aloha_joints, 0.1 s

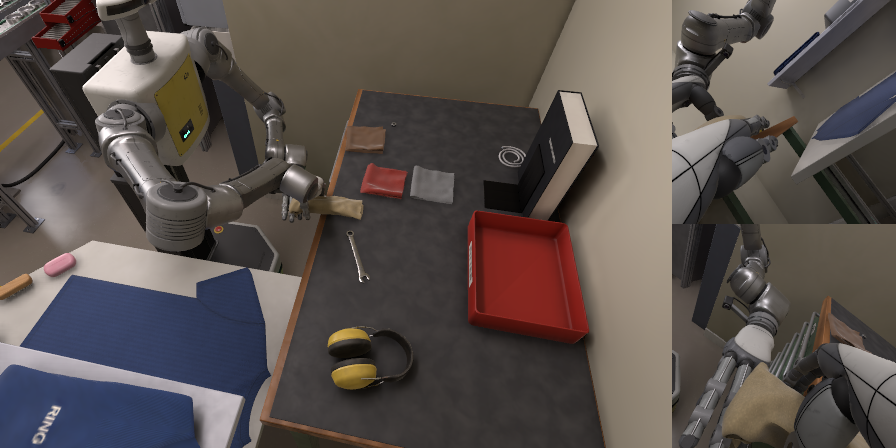R joints 88 65 -100 126 99 -29 -21, 513 -118 918, -1 0 -100, 2 100 0, 65, tips 12 11 134, 25 91 135, 7 92 135, -12 90 131. L joints 20 29 -58 120 46 -25 -14, 442 -105 820, 15 -62 -77, -18 75 -64, 39, tips 30 -105 101, 29 -155 105, 5 -166 110, -19 -156 105. Torso joints 714. Base. Camera 748 -877 1820, -12 61 -78, 98 19 -1
[0.344, 0.511, -1.014, 2.089, 0.805, -0.442, -0.242, 0.38, 0.030, -0.105, 0.101, 0.029, -0.155, 0.105, 0.005, -0.166, 0.110, -0.019, -0.156, 0.105, 1.527, 1.137, -1.748, 2.203, 1.724, -0.502, -0.362, 0.63, 0.012, 0.011, 0.134, 0.025, 0.091, 0.135, 0.007, 0.092, 0.135, -0.012, 0.090, 0.131, 0.714, 0.000, 0.000, 0.000]

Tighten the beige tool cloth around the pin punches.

[0.344, 0.512, -1.013, 2.091, 0.805, -0.441, -0.242, 0.38, 0.030, -0.105, 0.101, 0.029, -0.155, 0.105, 0.005, -0.165, 0.111, -0.019, -0.157, 0.104, 1.521, 1.132, -1.751, 2.199, 1.714, -0.497, -0.359, 0.56, 0.013, 0.015, 0.134, 0.025, 0.086, 0.135, 0.007, 0.087, 0.135, -0.012, 0.087, 0.131, 0.714, 0.000, 0.000, 0.000]
